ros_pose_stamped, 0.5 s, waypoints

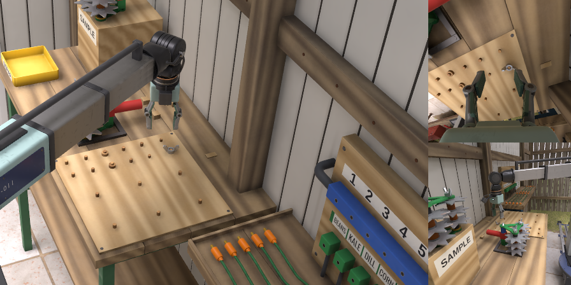R 475 -664 61, 0 0 -100, -38 -93 0, 56. Base. Camera -866 -1 1184, 67 -41 -62, -46 -88 10
pose: {position: {x: 0.4753, y: -0.6644, z: 0.0605}, orientation: {x: -0.982, y: 0.191, z: 0.000, w: 0.000}}
gripper: {position: 0.0560}
base: {forward: 0.0000, left: 0.0000, turn_left: 0.000}

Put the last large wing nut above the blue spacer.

pose: {position: {x: 0.4506, y: -0.6853, z: 0.0406}, orientation: {x: -0.986, y: 0.166, z: 0.000, w: 0.000}}
base: {forward: 0.0001, left: 0.0000, turn_left: 0.000}
